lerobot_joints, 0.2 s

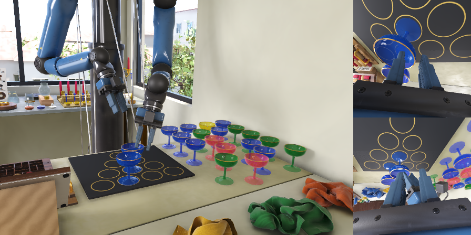R joints -26 -35 140 -6 -72 11, 324 -122 841, 53 14 -84, -26 97 0, 28. L joints -34 13 82 11 -72 0, 491 -113 747, 22 -37 -90, 57 80 -19, 28. Torso joints 638. Base. Camera 1281 -541 1070, -79 56 -24, 57 82 4
{"right_j1.pos": -26.1, "right_j2.pos": -34.7, "right_j3.pos": 139.5, "right_j4.pos": -6.2, "right_j5.pos": -72.1, "right_j6.pos": 11.3, "right_grip.pos": 30, "left_j1.pos": -34.1, "left_j2.pos": 13.0, "left_j3.pos": 82.1, "left_j4.pos": 11.3, "left_j5.pos": -72.1, "left_j6.pos": -0.3, "left_grip.pos": 30, "t1.pos": 638.1, "forward.pos": 0.0, "left.pos": 0.0, "turn_left.pos": 0.0}

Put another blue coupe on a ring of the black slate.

{"right_j1.pos": -27.5, "right_j2.pos": -33.3, "right_j3.pos": 138.6, "right_j4.pos": -5.0, "right_j5.pos": -73.1, "right_j6.pos": 11.5, "right_grip.pos": 30, "left_j1.pos": -33.8, "left_j2.pos": 13.0, "left_j3.pos": 85.7, "left_j4.pos": 11.2, "left_j5.pos": -75.6, "left_j6.pos": 0.1, "left_grip.pos": 30, "t1.pos": 638.1, "forward.pos": -0.1, "left.pos": -0.1, "turn_left.pos": 0.0}
